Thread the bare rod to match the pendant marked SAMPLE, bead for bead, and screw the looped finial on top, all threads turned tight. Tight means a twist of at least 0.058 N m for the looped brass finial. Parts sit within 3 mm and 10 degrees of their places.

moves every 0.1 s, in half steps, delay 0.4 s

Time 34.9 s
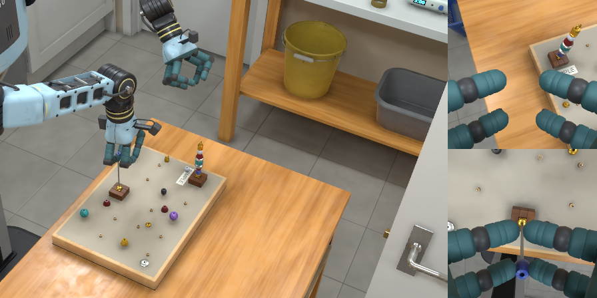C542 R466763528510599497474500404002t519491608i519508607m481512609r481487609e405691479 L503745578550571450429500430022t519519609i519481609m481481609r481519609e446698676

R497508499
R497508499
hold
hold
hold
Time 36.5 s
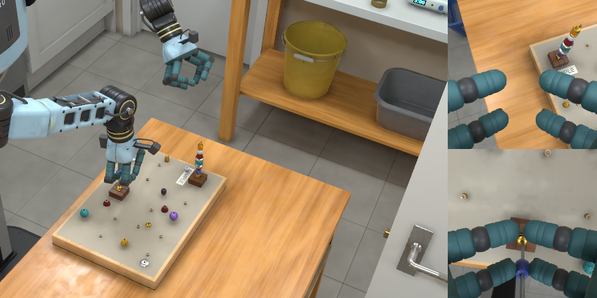C542 R465779528510599497474500404002t519491608i519508607m481512609r481487609e406698481 L503745578550571450429500430022t519519609i519481609m481481609r481519609e446698676

R497494499t500498501i500502501m500498499r500502499 L485498431500516500500
R497466499t500494501i500507502m500503500r500497500 L478500396500526500500
R497434497t500491501i500510502m500506500r500494500 L474504378500534500500
R495400497t500493501m500506500r500494500 L472508372499540498500
R495386491499498496500i500505501e485442486 L468510374499542498500e557498409
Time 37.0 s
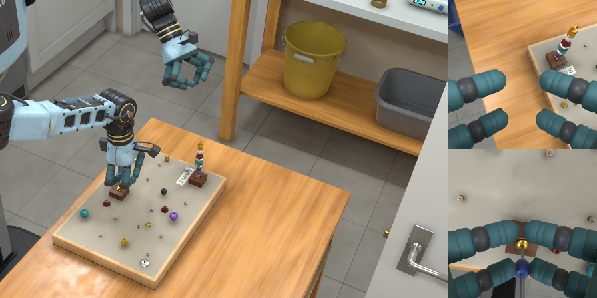C542 R465780528510599497474500404002t519490608i519509607m481512609r481487609e406699481 L502745574548571448426500432023t519520609i519481609m481481609r481519609e449698673

R486392462496496489500r500498500 L468516378499544498500e549498409
R479412427493494479500 L470520384498544501500e542500407
R472434398492492469500 L471530388498546501500
R468450384490490463500 L472538391497546499500
R467462382490488461500 L474552397499546498500
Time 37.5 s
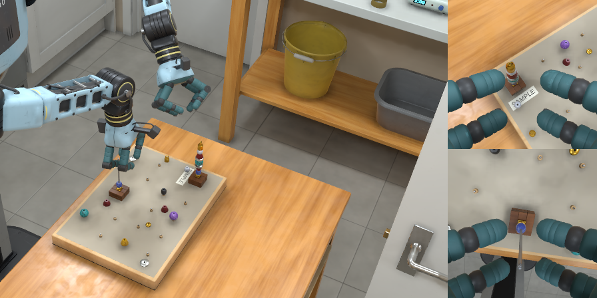C542 R465761526513599497475500403020t519482609i519518609m481519609r481481609e403689477 L497747546531571437410500456024t519520609i519480609m481480609r481520609e461697655

R468468384492490461500 L474566405499544498500
R468472386491490459500e367514437 L479584419497542499500
R468476386491490459500e357524447 L481598433497542499500
R466480385492490461500e356532462 L483606453497538499500
R465482383494490462500e359540478 L487606471497530499500
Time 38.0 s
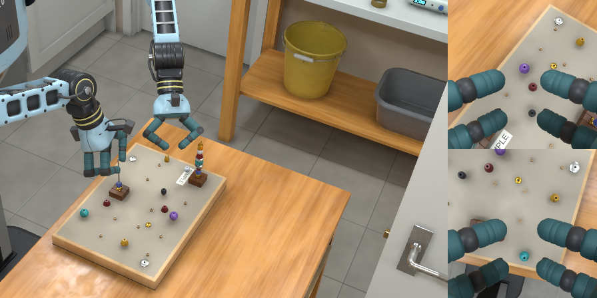C542 R460749502540591493482501402021t519482609i519518609m481519609r481481609e380685458 L491757523508572431401500489024t519520609i519480609m481480609r481520609e467703634

R468490393496492468500 L492592488498520501500
R471496408496494474500 L495572497
R482500443497496484500 L499542504499504498500
hold
hold
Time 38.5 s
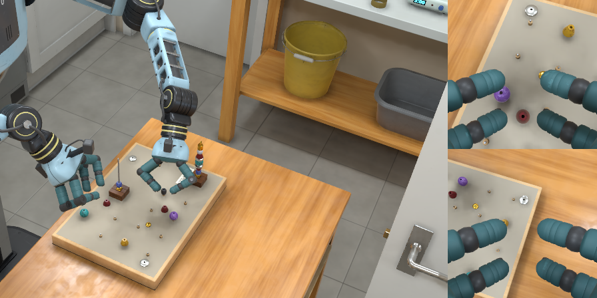C542 R454745476566575494490501401021t519482609i519518609m481519609r481481609e348692450 L488779512489571430401500515024t519520609i519480609m481480609r481520609e464719618

L499500504500500500500
R499498503 L499500503
hold
hold
hold
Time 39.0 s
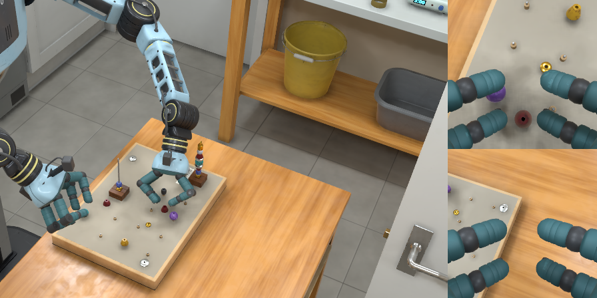C542 R452745469571570494492500400021t519482609i519518609m481519609r481481609e340695450 L488784512488571430402500517024t519520609i519480609m481480609r481520609e463722617

hold
R502498506 L499498504
R502498508 L500498506
hold
hold
hold
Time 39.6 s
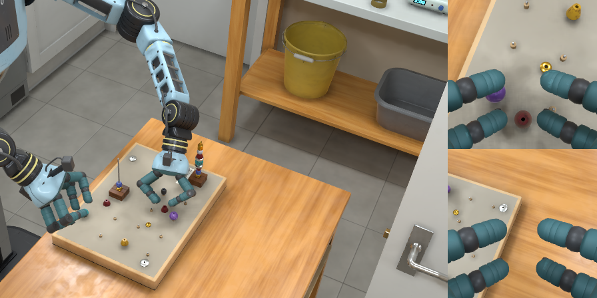C542 R452745469571571494492500400021t519482609i519518609m481519609r481481609e340695450 L488784512488571430402500517024t519520609i519480609m481480609r481520609e463722617

L499506503
L496512501
L496518501
L497516503
L497512503
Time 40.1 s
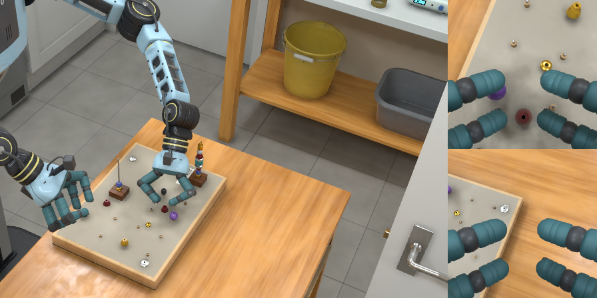C542 R452745469571571494492500400021t519482609i519518609m481519609r481481609e341694450 L488785512488571430402500517024t519520609i519480609m481480609r481520609e463722617

L499506503
L499502503
hold
hold
hold
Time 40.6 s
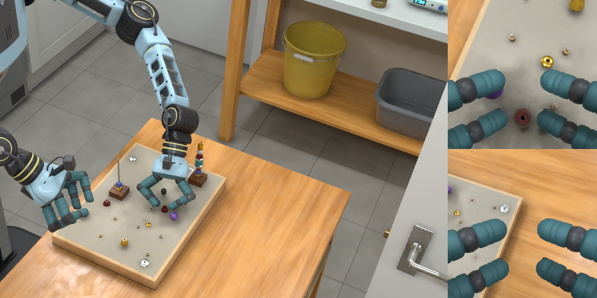C542 R452745469571571494492500400021t519482609i519518609m481519609r481481609e341694450 L487788512488571430402500518024t519520609i519480609m481480609r481520609e462724616

L499502503
L499504503
L499506503
L499504503
L499504503
L497506503
L497506503
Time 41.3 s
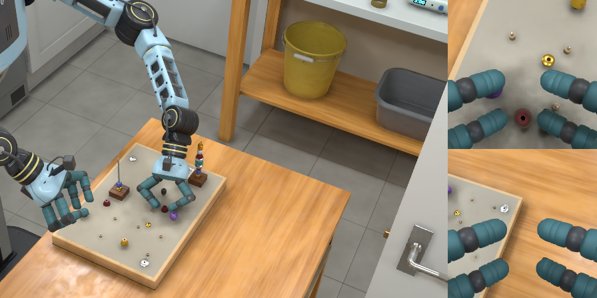C542 R452745469571571494492500400021t519482609i519518609m481519609r481481609e341694450 L487789512488571430402500517024t519520609i519480609m481480609r481520609e462725616

L499506503
L499506503
L499498503
hold
hold
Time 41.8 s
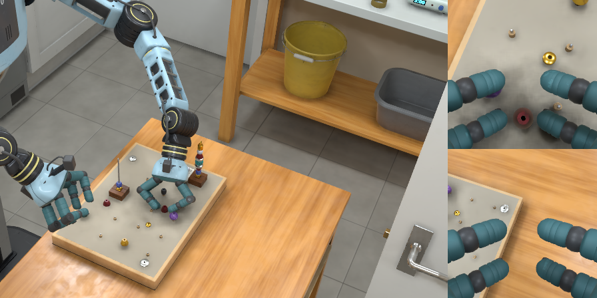C542 R452745469571571494492500400021t519482609i519518609m481519609r481481609e341694450 L487790512488571430402500517024t519520609i519480609m481480609r481520609e461726615

hold
hold
hold
Lt500495500i500505500m500505500r500495500
hold
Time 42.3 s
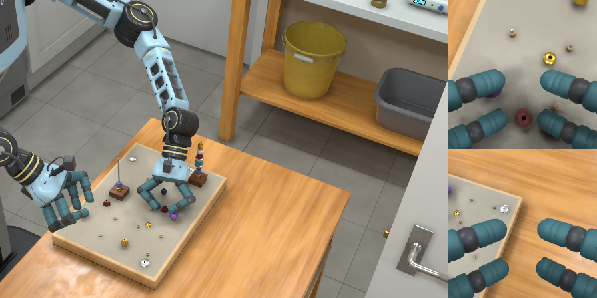C542 R452745469571571494492500400021t519482609i519518609m481519609r481481609e341694450 L488790512488571430402500517024t519520609i519480609m481480609r481520609e461725615

Lt500495500i500505500m500505500r500495500
Lt500495500i500505500m500505500r500495500
Lt500495500i500505500m500505500r500495500
Lt500495500i500505500m500505500r500495500
Lt500495500i500505500m500499500r500501500
Lt500495500i500505500
